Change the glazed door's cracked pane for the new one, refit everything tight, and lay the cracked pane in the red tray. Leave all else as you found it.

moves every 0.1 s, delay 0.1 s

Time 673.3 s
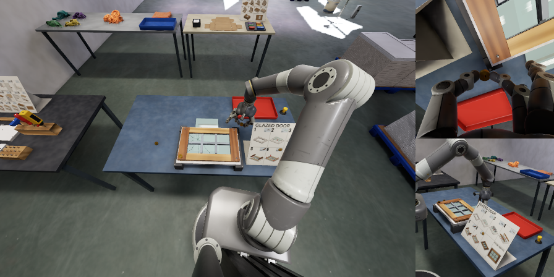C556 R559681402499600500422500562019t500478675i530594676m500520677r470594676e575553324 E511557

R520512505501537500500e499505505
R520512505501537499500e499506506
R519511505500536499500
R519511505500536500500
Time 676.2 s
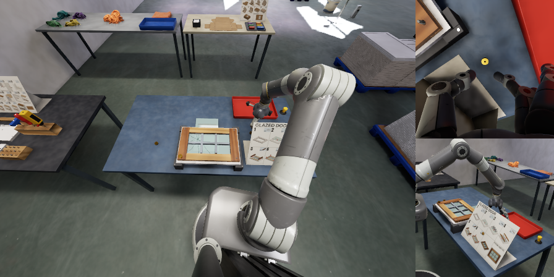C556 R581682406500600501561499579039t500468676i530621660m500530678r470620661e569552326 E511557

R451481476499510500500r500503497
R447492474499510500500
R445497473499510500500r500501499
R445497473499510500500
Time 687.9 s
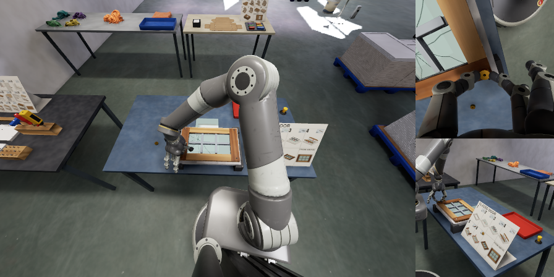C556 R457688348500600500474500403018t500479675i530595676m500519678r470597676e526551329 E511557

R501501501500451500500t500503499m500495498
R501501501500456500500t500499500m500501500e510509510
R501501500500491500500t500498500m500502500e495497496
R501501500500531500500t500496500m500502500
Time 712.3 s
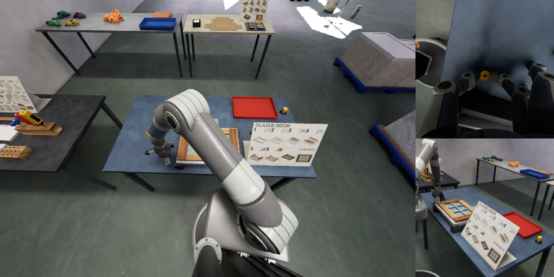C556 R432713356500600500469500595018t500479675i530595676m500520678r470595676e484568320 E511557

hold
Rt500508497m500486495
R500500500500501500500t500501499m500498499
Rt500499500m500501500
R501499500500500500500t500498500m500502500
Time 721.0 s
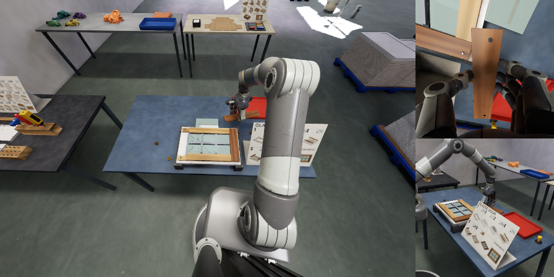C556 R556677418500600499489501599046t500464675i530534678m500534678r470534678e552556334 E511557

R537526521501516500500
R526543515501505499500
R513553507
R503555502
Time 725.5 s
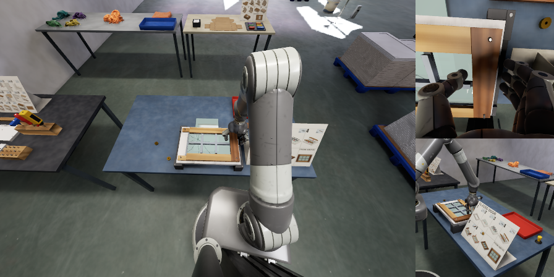C556 R543693380500600500600500495072t500451676i530547678m500547678r470546678e531544323 E511557

Rt500505500i500495500m500495500r500495500
Rt500505500i500495500m500495500r500495500
Rt500505500i500495500m500495500r500495500
Rt500505500i500495500m500494500r500495500
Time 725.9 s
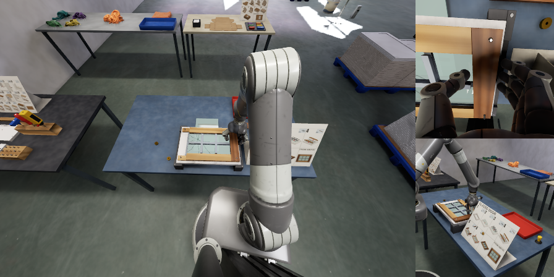C556 R543693380500600500600500495061t500457676i530541678m500541678r470540678e531544323 E511557

Rt500505500i500494500m500494500r500495500
Rt500505500i500494500m500494500r500495500
Rt500505500i500494500m500494500r500494500
Rt500501500i500499500m500499500r500499500
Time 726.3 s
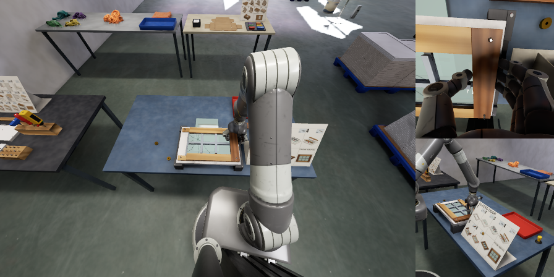C556 R543693380500600500600500495050t500461676i530535679m500535679r470535678e531544323 E511557

Rt500513497i500493498m500493498r500494498
Rt500526492i500487496m500486496r500487496
Rt500535487i500481494m500481494r500482495
R500499500
R500492500t500534487i500481495m500480495r500481495
R500484500
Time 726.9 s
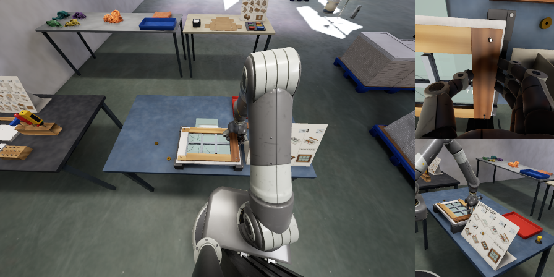C556 R543692380500600500600500495047t500464675i530533678m500534678r470534678e531543322 E511557

R500479500
R501476500
R500467500
R498459500500499500500
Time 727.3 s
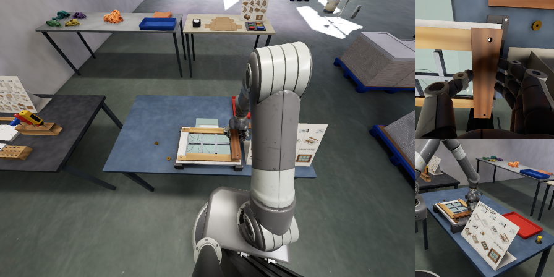C556 R543680380500600500600500495047t500464675i530533678m500534678r470534678e531537314 E511557

R488459502500495500500
R477467505499489500500
R468483507499478499500
R463499508499468499500
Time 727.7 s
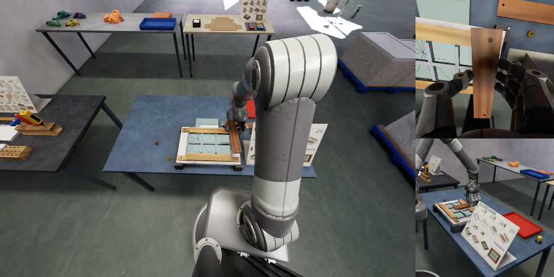C556 R534666382500600501599500514047t500464675i530533678m500534678r470534678e529533307 E511557

R458506509499465500500
R453508509499464501500
R451509509500463500500
R451509510500464500500
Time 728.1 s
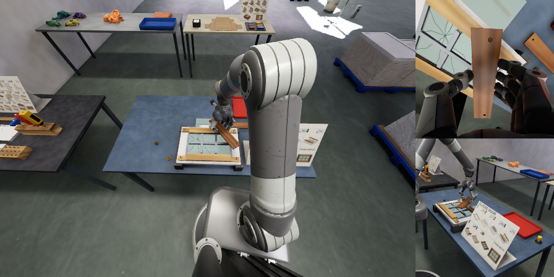C556 R514670386501600500576499565046t500464675i530533678m500534678r470534678e525537312 E511557

R450508510500465501500
R451508510500464501500
R451508509500464501500
R451508509500464500500
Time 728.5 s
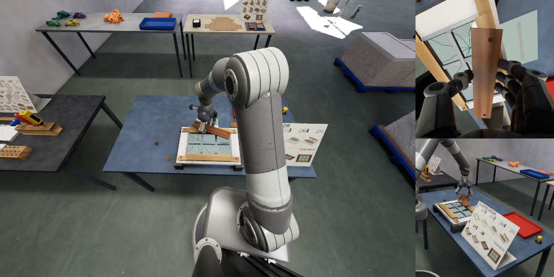C556 R492674391500600499529500596046t500464675i530533678m500534678r470534678e519543319 E511557

R451508510501464500500
R451508510500464501500
R451509509500464501500
R452509510500465501500
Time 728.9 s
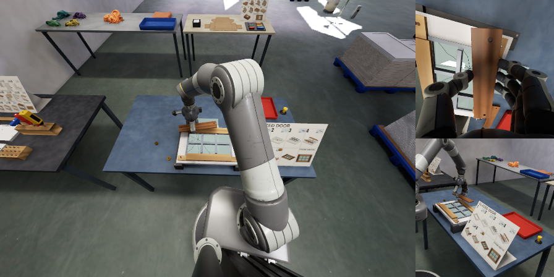C556 R470678396501600499472501596046t500464675i530533678m500534678r470534678e513553327 E511557

R451508509501465500500
R451508509501464500500
R451508509500464501500
R451509510500464501500
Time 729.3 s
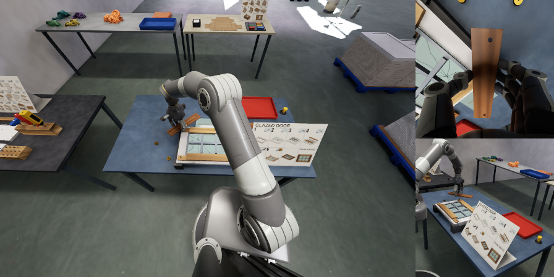C556 R448681400501600499425501567046t500464675i530533678m500534678r470534678e504567333 E511557

R451509510501464501500
R453509509501464501500
R461511508501467500500
R471517507501473500500
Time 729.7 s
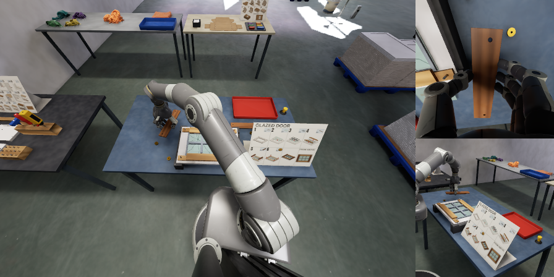C556 R428686405501600499402501518046t500464675i530533678m500534678r470534678e492587337 E511557

R479533504501485501500
R487548503501495501500
R494549502
R498539501
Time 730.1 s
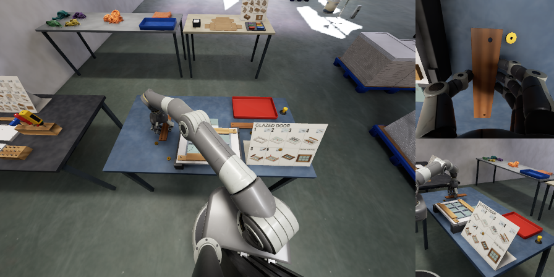C556 R421704406501600499400501504046t500464675i530533678m500534678r470534678e485607337 E511557

R500526501
R500516500
R500507500
hold
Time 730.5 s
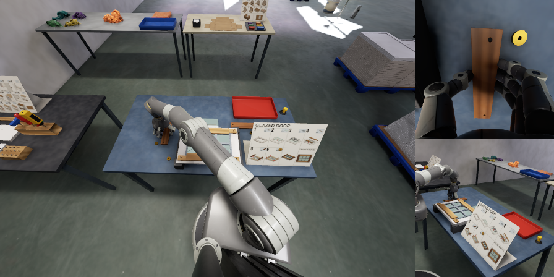C556 R421712406500600500400500504046t500464675i530533678m500534678r470534678e484613337 E511557

hold
hold
Rt500518496i500490498m500490498r500490498
R500500500500501500500t500501500i500499500m500499500r500499500
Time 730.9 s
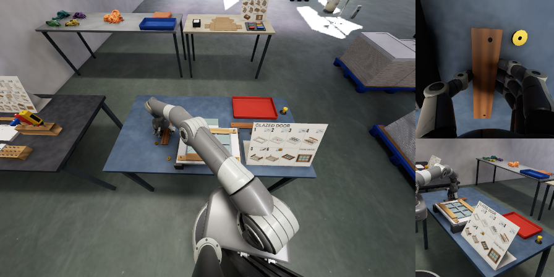C556 R421712406500600500400500504047t500464675i530534678m500534678r470534678e485612337 E511557

Rt500499500i500501500m500501500r500501500
R501499500
R501490500500499500500t500500499i500502500m500501500r500501500
R500478500t500498500i500503500m500503500r500502500
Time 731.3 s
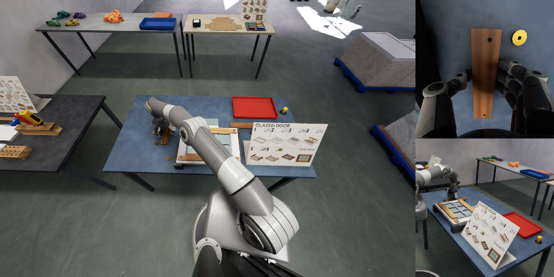C556 R421711406500600500400500504051t500461676i530535678m500535678r470536678e485610337 E511557

R500462500t500492500i500509500m500510500r500509500
R502452500t500493500m500509500r500508500
R511450499499503499500t500495500i500505500m500505500
R522455498499508499500r500502500
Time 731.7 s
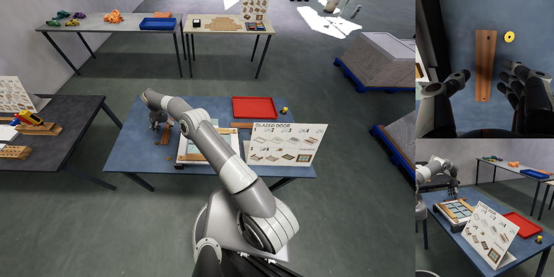C556 R423692406500600501400500506065t500455675i530543678m500544678r470543678e488595337 E511557

R535468497499518500500
R546482497500529500500
R554490497500533500500
R557491496499533500500
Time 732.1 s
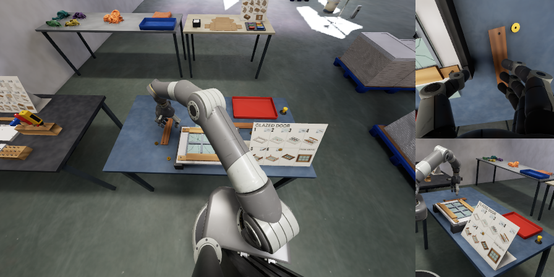C556 R442682405500600501410499543066t500455675i530543678m500544678r470543678e501573335 E511557

R559490495499532500500e533464494
R559490495499532500500
R559491495499532500500
R558491496499532499500
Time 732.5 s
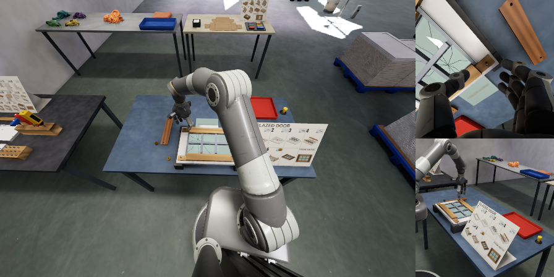C556 R468678402499600501442499581066t500455675i530543678m500544678r470543678e515557331 E511557

R558491496499532499500
R558491496499532500500
R554493496499532500500
R547499497499530499500
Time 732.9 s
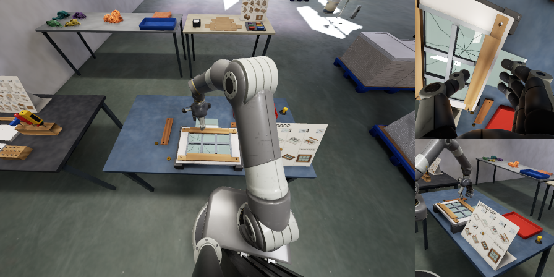C556 R493674400499600500489500599066t500455675i530543678m500544678r470543678e524548325 E511557

R531518498500518499500
R515535499
R505538500
R501530500
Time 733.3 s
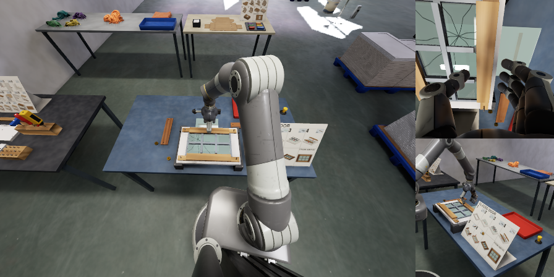C556 R503686399500600500505500600066t500455675i530543678m500544678r470543678e525551329 E511557

R500520499
R500512499
R500506500
hold
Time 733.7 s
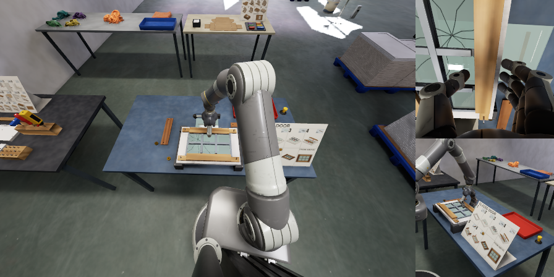C556 R503693399500600500505500600066t500455675i530543678m500544678r470543678e525555332 E511557

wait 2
Rt500505501i500495500m500495500r500495500
hold
R500500499t500505500i500495500m500494500r500495500
Rt500505500i500495500m500494500r500495500
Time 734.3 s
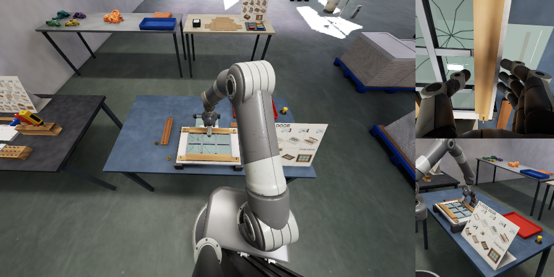C556 R503693399500600500505500600058t500458676i530539678m500540679r470540678e525554332 E511557

R500500500t500505500i500495500m500494500r500495500
Rt500505500i500495500m500494500r500495500
Rt500505500i500494500m500494500r500495500
Rt500505500i500494500m500494500r500495500
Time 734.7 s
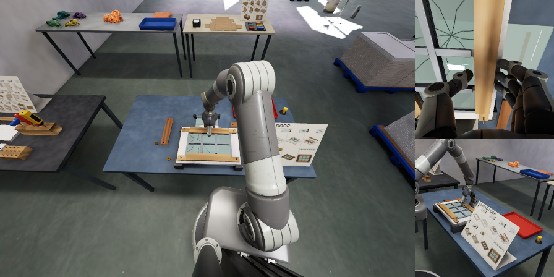C556 R503693399500600500505500600047t500463676i530534678m500533679r470534678e524555332 E511557

Rt500505500i500495500m500498500r500495500
Rt500501500i500499500m500500499r500495500
Rt500506499i500496499m500495499r500497500
Rt500519494i500489497m500488497r500491498
Rt500531488i500483495m500482495r500485495
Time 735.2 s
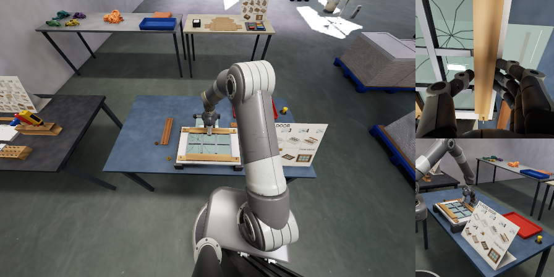C556 R503693399500600500505500600040t500466676i530530678m500530678r470530678e524555332 E511557

Rt500535485i500481494m500481494r500482494
R500498500i500481494m500480494
R500492500
R500484500i500480494r500482494
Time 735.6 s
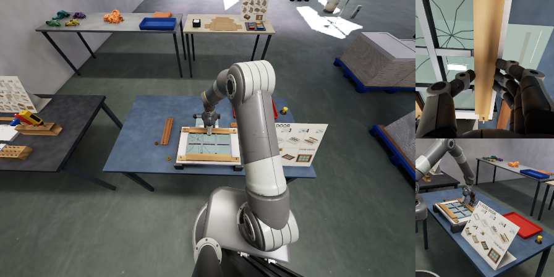C556 R503691399500600500505500600038t500468675i530530678m500530678r470530678e525554331 E511557

R500480500
R500477500
R499471500499500500500
R497467498499498500500
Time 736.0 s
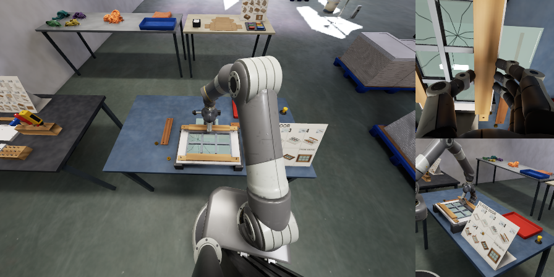C556 R502681399500600500505500600038t500468675i530530678m500530678r470530678e526549326 E511557

R485474493500489500500
R472486488500479500500
R460497484499471500500
R454503481499466500500
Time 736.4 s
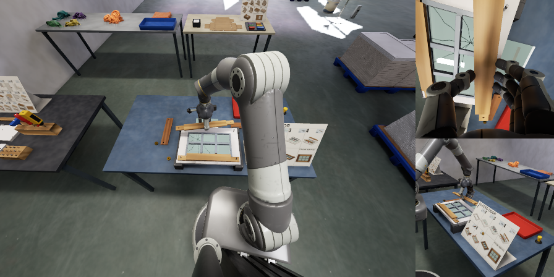C556 R491674394500600500475500597038t500468675i530530678m500530678r470530678e524545323 E511557

R452505479500465500500
R452505479500465500500
R452505479500465500500
R453505480500465501500
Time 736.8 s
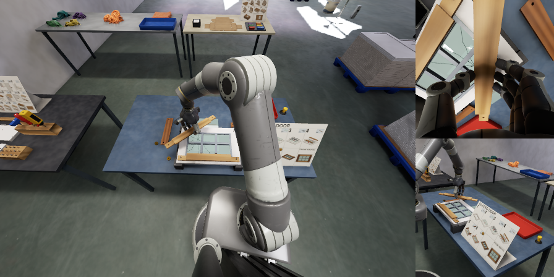C556 R469676385501600500428501569038t500468675i530530678m500530678r470530678e517548323 E511557

R453504480500465501500
R453505480500466501500
R452505480500466501500
R452505479500465500500
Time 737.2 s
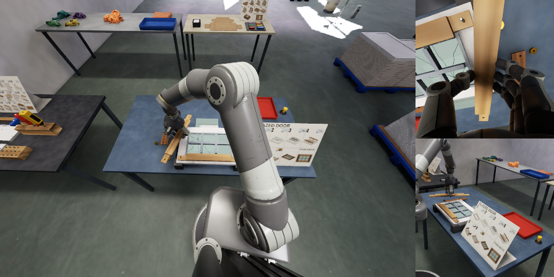C556 R448679377500600499402500522038t500468675i530530678m500530678r470530678e510553325 E511557

R452504480501465500500
R453504480500465501500
R453505480500465501500
R453505480500466501500
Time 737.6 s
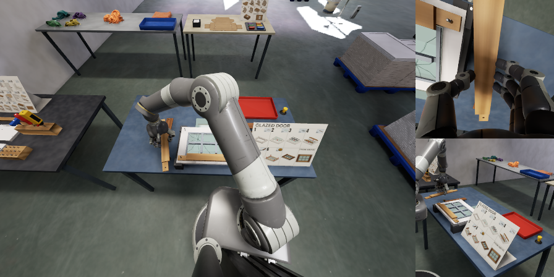C556 R426681368500600500406500467038t500468675i530530678m500530678r470530678e500561327 E511557

R452505479500466501500
R453505479501465500500
R453505480501465500500
R453504480500465501500
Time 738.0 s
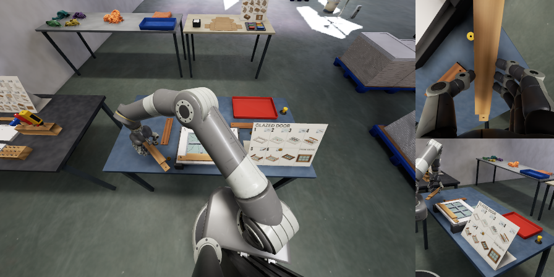C556 R404683360500600500437500423038t500468675i530530678m500530678r470530678e487572326 E511557

R454504480500465501500
R455506481500466501500
R462510484501470501500
R472517488501476501500
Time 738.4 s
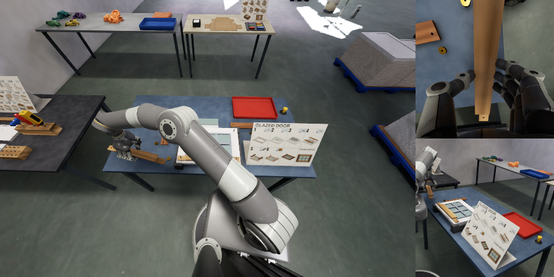C556 R385687352500600500483500401038t500468675i530530678m500530678r470530678e473586321 E511557

R482533492500486501500
R490547496
R496547499
R499537500
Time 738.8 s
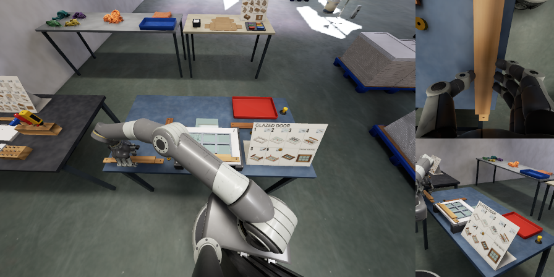C556 R379705349500600499496499400038t500468675i530530678m500530678r470530678e467601318 E511557

R501524500
R501514500
R501506500
Rt500533487r500481494
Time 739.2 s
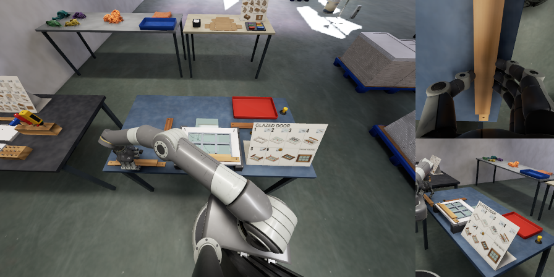C556 R379712349500600499495499400038t500468675i530530678m500530678r470530678e466606319 E511557

R500500500
hold
Rt500525492i500485496m500485496r500486496
Rt500509498i500495499m500495499r500495499
Rt500499500i500501500m500501500r500501500
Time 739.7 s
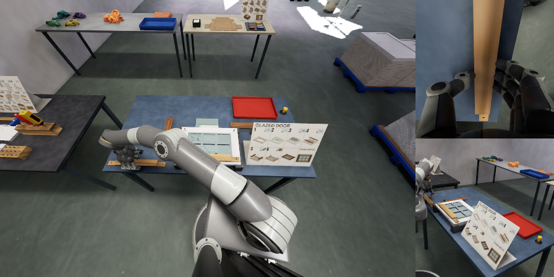C556 R379712349500600499495499400039t500467676i530530678m500530678r470530678e466606319 E511557

Rt500498500i500502500m500502500r500502500
R500499500t500501500i500501500m500501500r500501500
R500490500t500500499i500501500m500501500r500501500
R501477500t500495500i500507500m500507500r500506500
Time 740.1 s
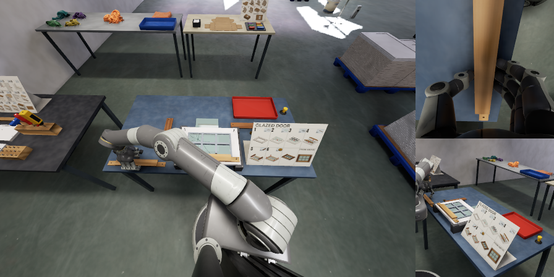C556 R379711349500600500495500400043t500465676i530532678m500532678r470532678e466605319 E511557

R503462500t500488500i500512500m500512500r500512500
R507456500t500490501
R521465500500500499500t500493500e520463511
R536479500
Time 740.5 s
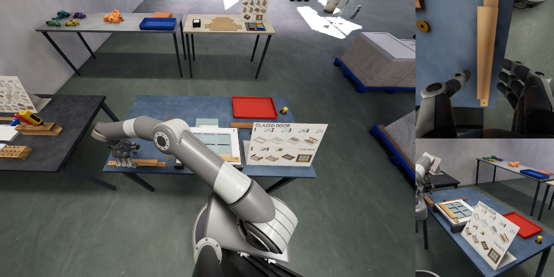C556 R384695349500600500495500400064t500456676i530543678m500543678r470543678e472590321 E511557

R546486501
R553488501
R557489500
R559490500
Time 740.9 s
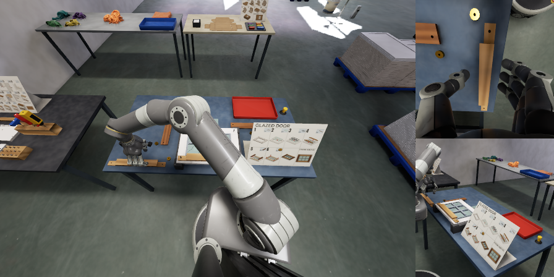C556 R406689349499600501495501400066t500454676i530543678m500543678r470543678e490571327 E511557

R560490500
R560489500
R559489500
R559490500
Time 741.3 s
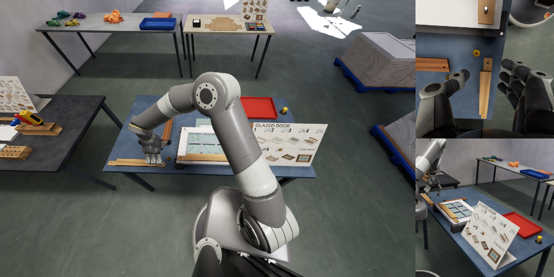C556 R433684349499600501495501400066t500454676i530543678m500543678r470543678e509555327 E511557

R559490500
R559490501
R559490501
R558490501
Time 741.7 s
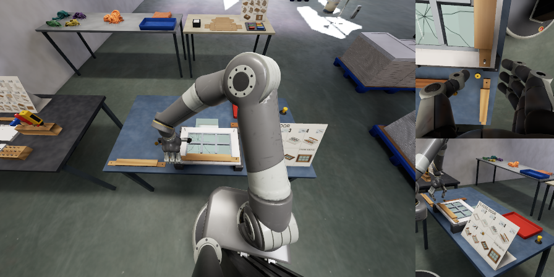C556 R459680348499600500495500400066t500454676i530543678m500543678r470543678e527543321 E511557

R558489500
R558490500
R559491500
R558492501
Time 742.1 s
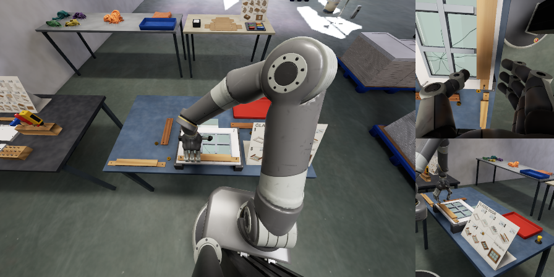C556 R485675348499600500495500400066t500454676i530543678m500543678r470543678e542534311 E511557

R549503501
R529524500
R512538500
R502536501
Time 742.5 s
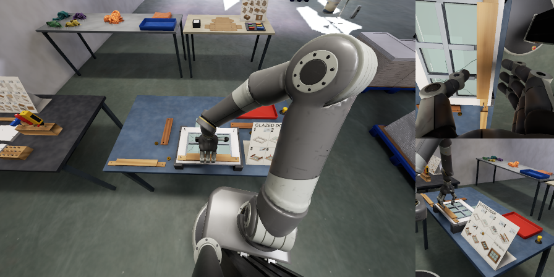C556 R500684348499600500495500400066t500454676i530543678m500543678r470543678e548536312 E511557

R500526500
R500516499
R500509500
R500504500
